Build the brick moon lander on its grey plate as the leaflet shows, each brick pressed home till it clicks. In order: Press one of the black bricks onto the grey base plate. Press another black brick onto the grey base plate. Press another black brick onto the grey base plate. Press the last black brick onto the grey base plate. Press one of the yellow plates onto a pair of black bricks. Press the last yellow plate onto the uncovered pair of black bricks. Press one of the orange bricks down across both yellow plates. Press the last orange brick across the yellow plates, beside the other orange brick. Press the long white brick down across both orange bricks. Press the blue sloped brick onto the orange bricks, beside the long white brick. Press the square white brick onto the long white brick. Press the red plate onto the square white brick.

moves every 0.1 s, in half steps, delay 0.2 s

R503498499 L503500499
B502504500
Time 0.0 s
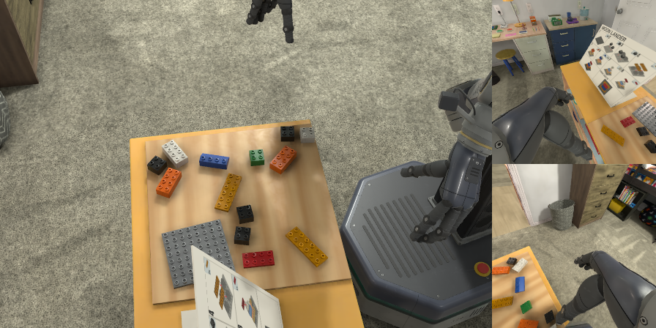C555 R509711487485591461435521573096t515488623i521606624m504606625r487607622l472604602e540669563 L568715380445583511495484599096t515512623i521394624m504394625r487393622l472396602e610729448

B508516501
B515530501
B521540501
B523544502
B522541502
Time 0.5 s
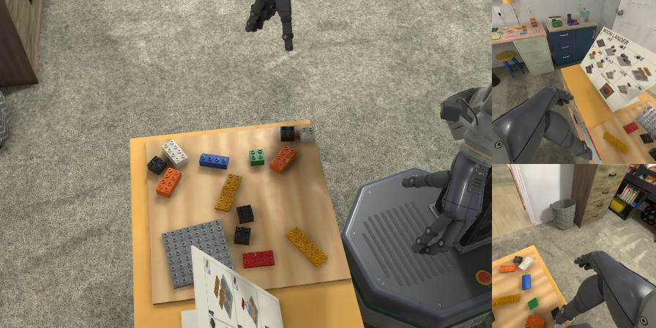C555 R508711474485590460435521573096t515488623i521606624m504606625r487607622l472604602e538669549 L567715368445583510494484599096t515512623i521394624m504394625r487393622l472396602e609729435

B517532502
B509518501
hold
hold
hold
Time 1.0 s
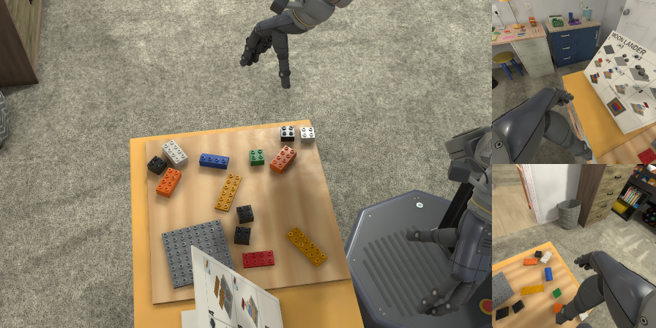C555 R506711456485591461434520573096t515488623i521606624m504606625r487607622l472604602e537669533 L566715350445583511494483598096t515512623i521394624m504394625r487393622l472396602e608729419

hold
hold
hold
hold
hold
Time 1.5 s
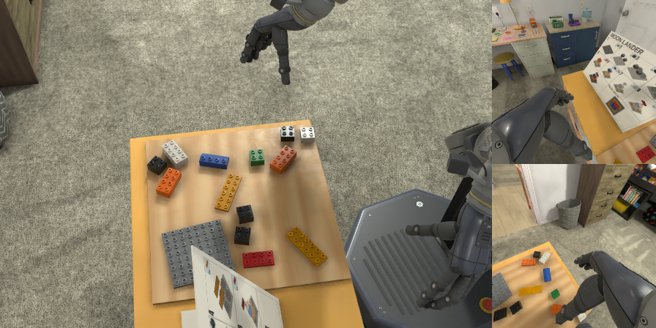C555 R506711457485591461434521573096t515488623i521606624m504606625r487607622l472604602e536669533 L565715351445583510494484598096t515512623i521394624m504394625r487393622l472396602e608729419

hold
hold
Rm500499500
Ri498500500m500488501r500494501l500499500
Ri496500500m500457488r500467498l502482507
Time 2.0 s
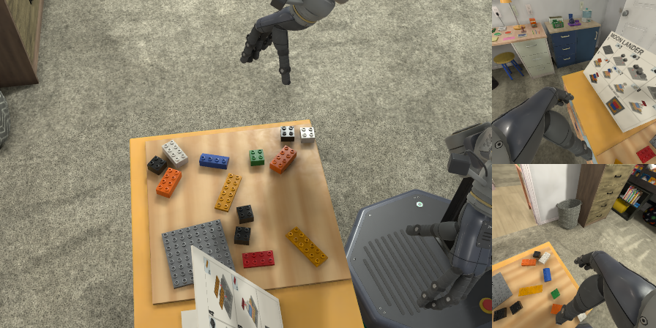C555 R506711457485591460434521573096t515488623i521606624m504606625r487607622l472604602e536669534 L565715351445583510494484598096t515512623i521394624m504394625r487393622l472396602e608729419

Ri495500500m502443464r502439474l505451500
Rm502458455r502446453l507438474
Ri498500500m502482467r504472453l505458452
Rl503486463
Rm500498493l500502483
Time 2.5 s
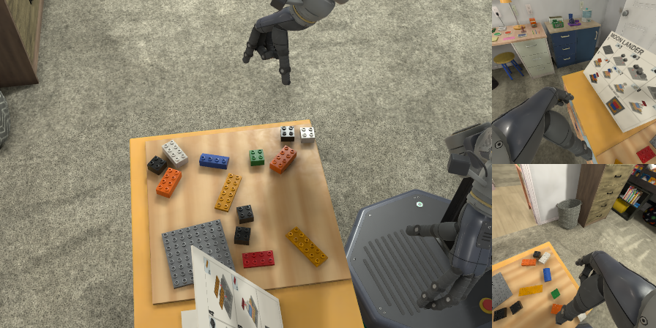C555 R506711457485591460434521573072t515488623i516604624m506545582r490540578l478538579e536669533 L566715351445583510494484598096t515512623i521394624m504394625r487393622l472396602e608729419

Rm500500496l500501496
R501498496m500500497r500500498l500501497
R495496485499496502500r500501496l501500498
R484492464496490505500r500500498e485522479
R471488439493482508500r500500498e478546463
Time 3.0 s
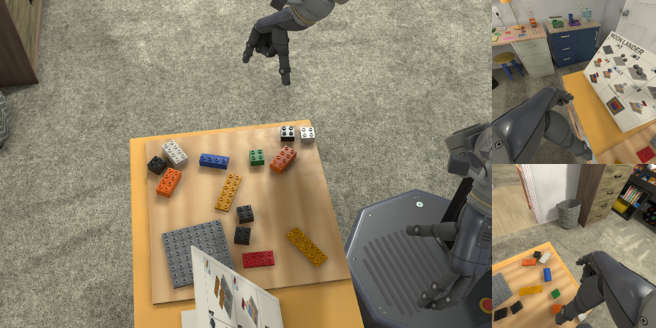C555 R506711456485590460433521572072t515488623i515606624m506543574r490540568l478539560e536669533 L566715351445583510494484598096t515512623i521394624m504394625r487393622l472396602e608729419

R460488417489476511500r500500499e475558449
R456490401490472513500e473564433
R456496390492470514500e475574417
R459506387496468516500e485582408
R465524387501470513500e497586400
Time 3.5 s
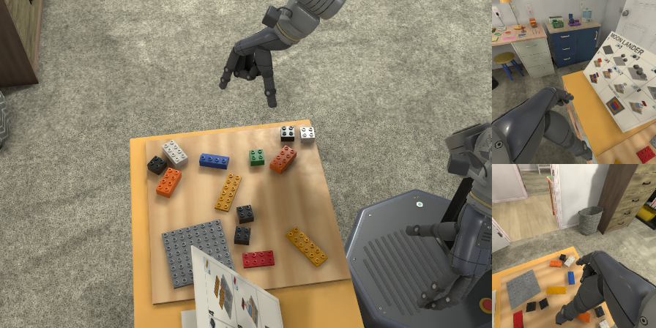C555 R494708432487586450417518553072t515488623i515606624m506543574r490540566l479539560e529685517 L565715351445583510494484598096t515512623i521394624m504394625r487393622l472396602e608729419

R476544393508472512500e511586397
R488564405515472510500e524584402
R500580420520474508500e537578413
R511590435523476507500e543570425
R520590450526476506500e543558440
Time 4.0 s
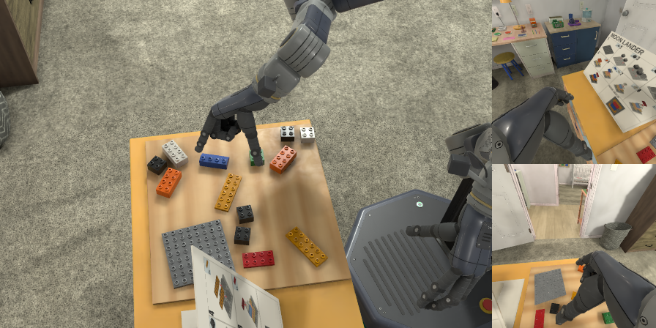C555 R488722405493590456405507529072t515488623i515606624m506543574r490540566l479539560e533707490 L566715351445583510494484598096t515512623i521394624m504394625r487393622l472396602e608729419

R525580465525480503500e540546454
R522562478518486503500e532532468
R516540487512490503500e522520483
R510516496
R504502500
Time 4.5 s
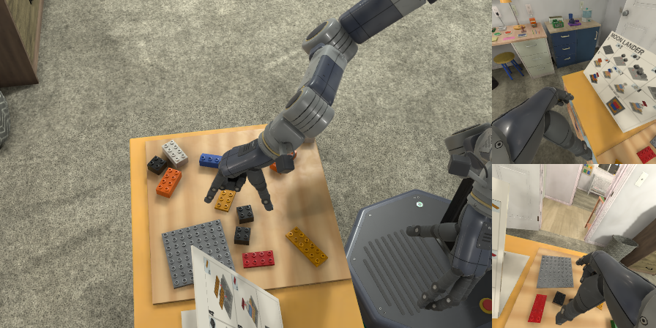C555 R494742396497597474401500513072t515488623i515606624m506543574r490540566l479539560e542718479 L566715351445583510494484598096t515512623i521394624m504394625r487393622l472396602e608729419

hold
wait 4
R504496501
hold
hold
Rt500502500i500499500 L499500504500506500500
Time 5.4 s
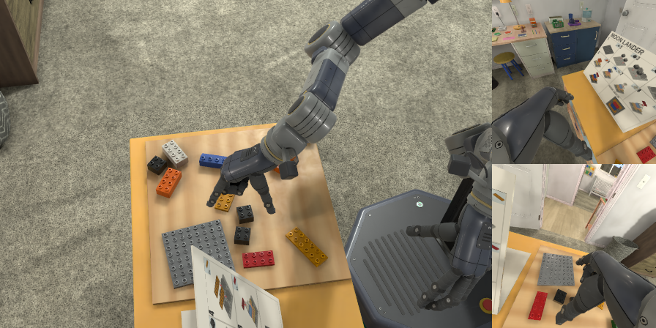C555 R494742397496597474401500513072t515488623i515606624m506543574r490540566l479539560e542718479 L566715351445583510494484598096t515512623i521394624m504394625r487393622l472396602e608729419

R502500501t500510502i500491502 L494504509498512499500
Rt500513501i500488501 L490506513496518500500
Rt500514501i500485501 L486508518496524500500
Rt500511500i500488500 L485510522494530500500
Rt500511500i500488500 L482512523494534500500
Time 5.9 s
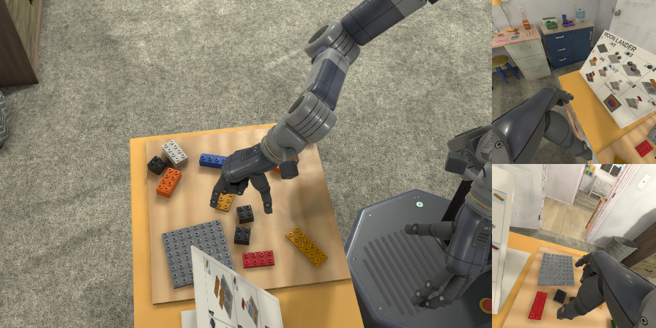C555 R494742397496597474401500513052t515501625i515592625m506543574r490540566l479539560e543718479 L563716354447583516507486599096t515512623i521394624m504394625r487393622l472396602e611731418

Rt500512500i500488500 L480512522494534500500
Rt500511500i500490500 L480512524494534500500
Rt500508500i500495500 L480512524494536500500
Rt500502500i500497500 L481510525494536500500
Rt500502500 L481510525494534500500
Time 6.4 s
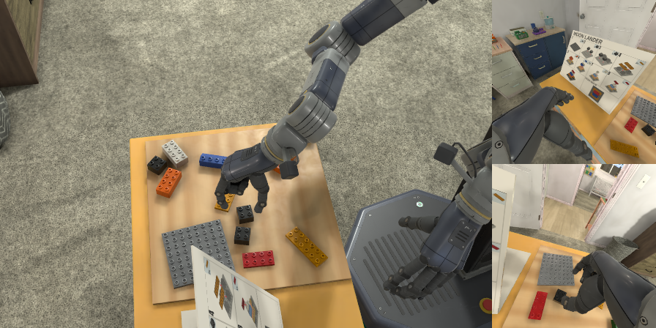C555 R494742397497597474401500513028t515517625i515576626m506543574r490540566l479539560e543718479 L558720360454585526536491593096t515512623i521394624m504394625r487393622l472396602e618734413

Rt500503499i500494499l500500499 L480512524494534500500
Rt500500499i500499500l500500499 L480512524494534500500
Rt499500500l500499500 L480510524494534500500
Rt500499500l500500501 L479510526494534500500
R502498501501500498500i499501500 L479512526494534500500
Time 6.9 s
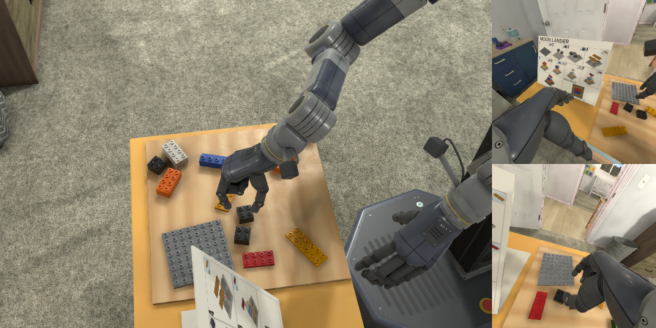C555 R494742397496597474401500513023t515520624i516572625m506543574r490540566l479539559e543718479 L552723367465587534565496576096t515512623i521394624m504394625r487393622l472396602e619736410

L480512524494534500500
L480510524494534500500
L481508525496530500500e479492504
L483508521496526500500
R501500503 L487506516496522500500
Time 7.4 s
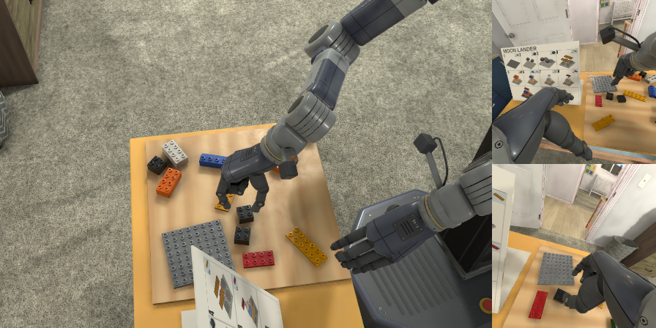C555 R494742396497597474401501513024t515519624i515574625m506543574r490540566l478539560e542718478 L547727374478590538586499551096t515512623i521394624m504394625r487393622l472396602e615735409

L494504510497514501500
L498502506500506500500
hold
hold
hold
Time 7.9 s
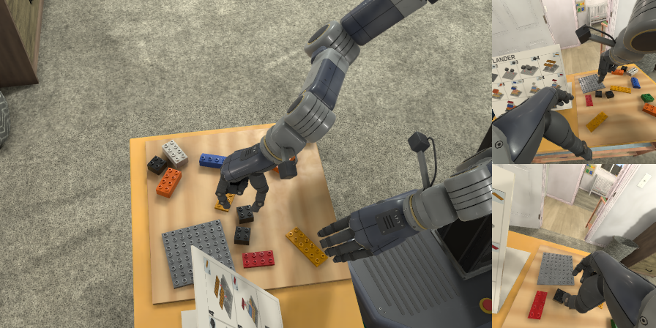C555 R494742397497597474401501513024t515519624i515574625m506543574r490540566l478539560e542718479 L544728377484590539592500539096t515512623i521394624m504394625r487393622l472396602e613734409

hold
L504498500
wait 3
R502502501 L502504501
R502514501e499516497 L502516501e499516502
R502532501e499534497 L504532501e497532503
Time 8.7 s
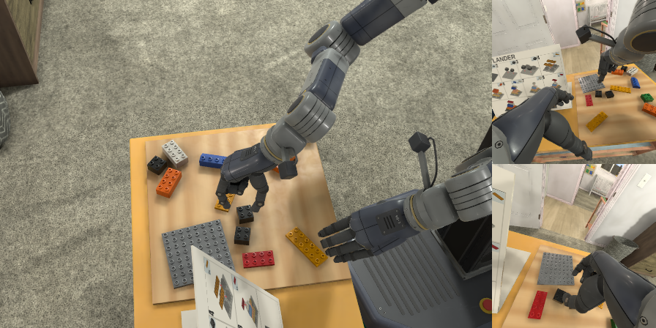C555 R494743397497597474401501513024t515519624i515574625m506543574r490540566l478539560e543718479 L544728377483590539592500539096t515512623i521394624m504394625r487393622l472396602e614734409

R502546501e501544498 L501544503e502544501
R500550500e503544499 L501550503e512546496
R502546501e502542501 L502546501e508544497
R502538501e500540500 L502540501e500540500
R502536501e498538499 L502538501e495538502
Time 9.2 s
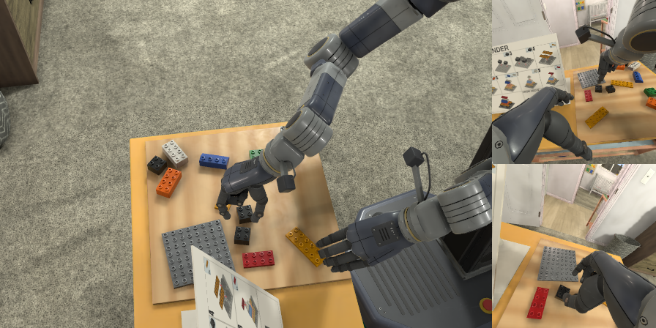C555 R494755397497597475401501513024t515519624i515574625m506543574r490540566l478539560e543729479 L544740377483590539592500539096t515512623i521394624m504394625r487393622l472396602e616746408

R502530501e496536499 L502532501e488536504
R502518501e494528498 L503518499e481526505
hold
hold
hold
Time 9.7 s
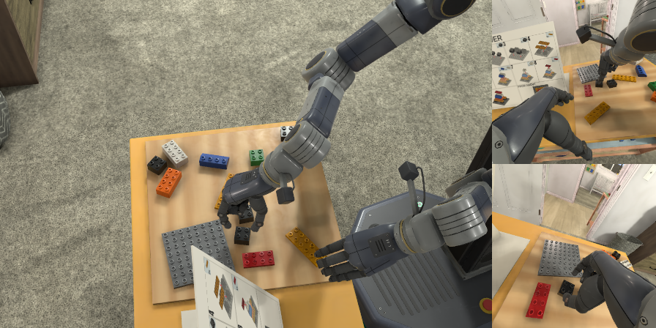C555 R494762397497597474401501513024t515519624i515574625m506543574r490540566l478539560e542738479 L544747377483590539592500539096t515512623i521394624m504394625r487393622l472396602e613754409

R502500501
hold
R502506501
R502518501499500502500
R504528501
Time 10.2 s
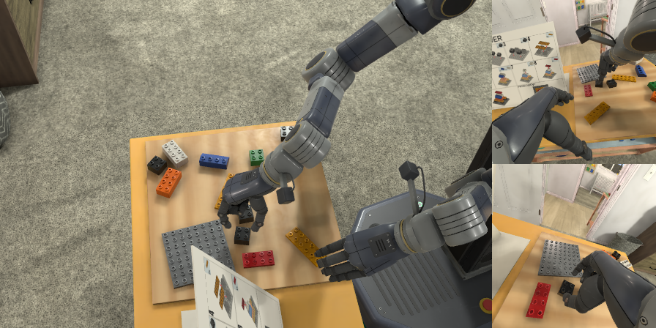C555 R494763397497597474401500513024t515519624i515574625m506543574r490540566l478539560e543737479 L544747377483590539592500539096t515512623i521394624m504394625r487393622l472396602e613753409

R502530501
R502528501t500501500
R502520501
R502510501
hold
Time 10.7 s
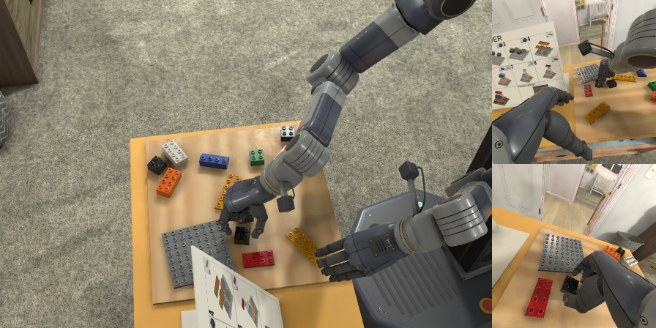C555 R494770397497597474401500513024t515520624i515574625m506543574r490540566l478539560e545740480 L544747377483590539592500539096t515512623i521394624m504394625r487393622l472396602e613753409

hold
Rt500503500i500496500
Rt500504500i500495500
Rt500504500i500495500
Rt500503500i500495500
Rt500503500i500495500
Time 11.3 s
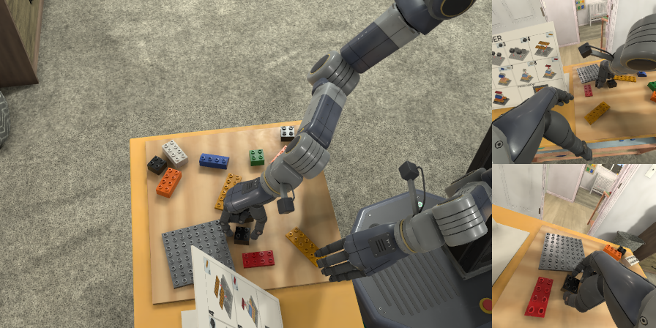C555 R494770397497597474401500513019t515523624i515570626m506543574r490540566l478539560e546740480 L544747377483590539592500539096t515512623i521394624m504394625r487393622l472396602e613753409

Rt500499500i500498499
Rt500505499i501494498m500500499r500501499l500500499
Rt501511498i502489497m500500497r500500497l501500497
R502496501t501516496i502487496r500500497
R500484500i501487497m500500497r500500497l501501497
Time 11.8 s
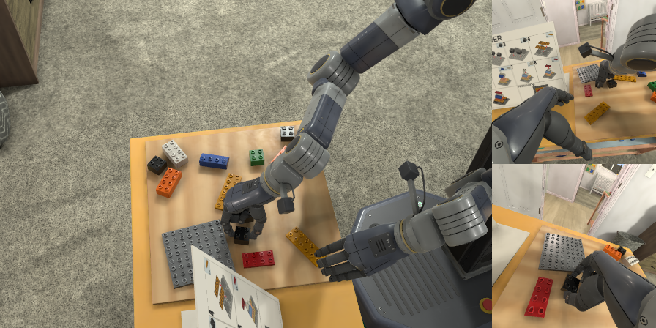C555 R494770397497597474401500513016t515524624i516567625m506543573r490540565l479539559e546740480 L544747377483590539592500539096t515512623i521394624m504394625r487393622l472396602e613753409

R496472499m500500497r500500497l501500497
R482462486500492500500i501486497m500500497r500500497l500500498
R461460474502484501500t501513497i502485496m500500497r500500497l500500498
R440470461502476501500m500500497r500501497l500500498e459454479
R427482451500468500500e459448473
